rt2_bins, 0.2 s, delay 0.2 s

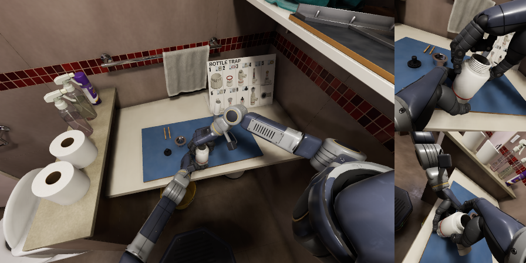R 450 -127 919, 2 -1 -100, 17 99 0, 52, tips 15 13 124, 24 79 125, 7 80 125, -10 43 56, -22 42 51. L 450 -128 839, 21 -81 -55, -97 -25 0, 60, tips 15 -9 125, 24 -84 126, 6 -84 126, -10 -40 66, -21 -39 60. Base. Head -14 52. Camera 106 -20 1520, 60 -15 -79, -24 -97 0

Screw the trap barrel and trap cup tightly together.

0 128 128 128 128 128 128 158 128 128 128 128 128 128 128 128 128 128 128 128 128 128 128 128 128 128 128 128 128 109 128 131 128 128 130 128 128 126 128 128 128 128 128 128 128 128 128 128 128 128
